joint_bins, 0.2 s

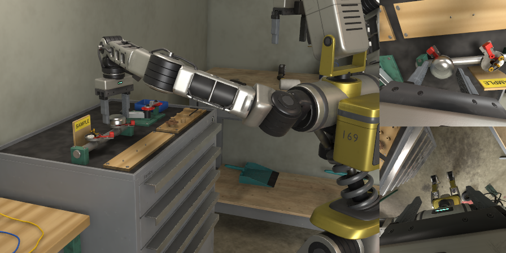R joints 157 18 -104 86 -27 104 -112, 276 -42 299, 0 0 -100, 0 -100 0, 110. L joints -54 125 55 65 110 -95 -159, 492 450 76, 0 -1 -100, -29 96 -1, 68. Torso joints 360. Base. Camera -708 1017 453, 78 -55 -30, -57 -82 1

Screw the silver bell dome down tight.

128 128 128 128 128 128 128 255 130 129 125 128 129 129 157 159 128 128 128 128
